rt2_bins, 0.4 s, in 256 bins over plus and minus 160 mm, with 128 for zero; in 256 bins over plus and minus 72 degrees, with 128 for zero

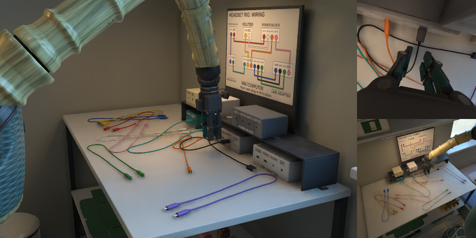R 817 -60 70, 8 -2 -100, -27 -96 -1, 29. Camera -18 -1038 464, 56 79 -26, 82 -58 -1

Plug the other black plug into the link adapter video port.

0 80 94 135 133 128 78 159
